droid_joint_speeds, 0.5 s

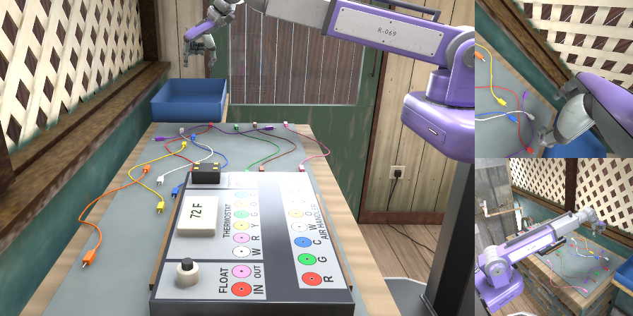R joints 17 103 140 2 -65 -20, 740 -195 263, -1 -17 -99, 100 -1 0, 33, tips 15 13 122, 15 85 122, 6 36 87, -9 32 79, -18 33 70. Torso joints 686. Base. Camera 647 988 467, -2 -92 -40, -100 2 0

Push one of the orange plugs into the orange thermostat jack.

[-0.39, -0.21, 0.034, -0.54, 0.21, 0.45, 0.81, 0.000, 0.017, 0.000, 0.000, -0.017, 0.000, 0.000, 0.000, 0.000, 0.000, 0.000, 0.000, 0.000, 0.000, 0.000, 0.000, 0.000, 0.000, 0.000]
